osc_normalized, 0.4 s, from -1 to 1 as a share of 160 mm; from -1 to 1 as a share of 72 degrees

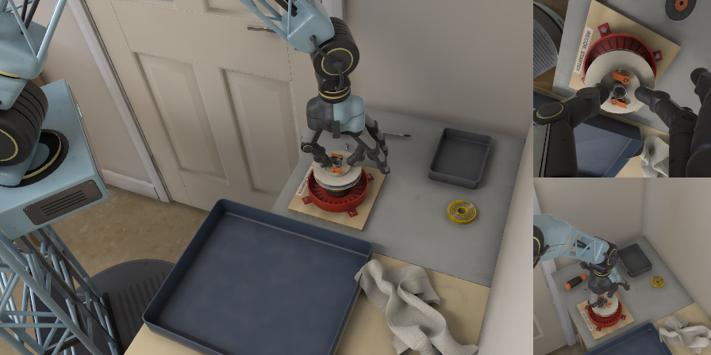R 637 -224 116, 0 0 -100, 87 -49 0, 33, tips 0 -29 176, 30 95 176, 0 27 179, -30 95 177. Base. Camera 276 -908 936, 19 65 -74, 90 -42 -14

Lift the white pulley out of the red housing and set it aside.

[0.126, -0.277, 0.099, 0.000, 0.000, 0.000, 0.76, 0.000, 0.000, 0.000, 0.000, 0.000, 0.000, 0.000, 0.000, 0.000, 0.000, 0.000, 0.000, 0.000, 0.000, 0.000]
